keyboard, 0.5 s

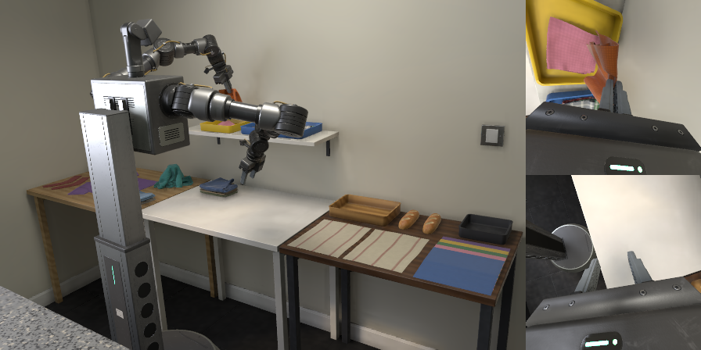R -96 585 1924, -28 85 44, 64 -17 74, 50. L -190 280 2542, 27 88 39, 51 -47 72, 4. Base. Camera 1645, -2 29 96, 100 6 0

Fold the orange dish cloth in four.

L> d12 f22 w16 z2
